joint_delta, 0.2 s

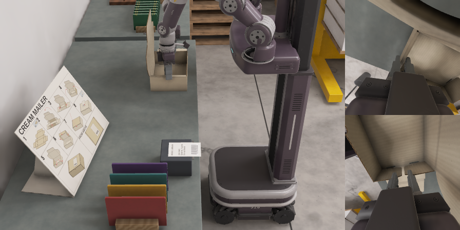R joints -5 28 28 101 -1 23 -82, 422 -159 80, 1 -1 -100, 100 -4 1, 28. L joints -19 45 0 111 -12 26 41, 429 86 79, 0 10 -100, 20 -98 -10, 15. Torso joints 712. Base. Camera 358 1808 1103, 3 -81 -58, -100 -1 -3

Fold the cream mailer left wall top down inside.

R502508503497504499495501 L501507503497505490508485 T499 B500500500
